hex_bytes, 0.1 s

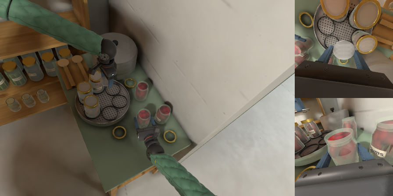R 126 930 462, -28 17 95, 96 0 28, 76. L -80 790 596, 0 100 0, -57 -1 82, 65. Base. Camera 1811, 14 83 54, 99 -16 0

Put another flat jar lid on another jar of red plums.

80080080080080080065F7A16C97EE8077FE6EE800800800800
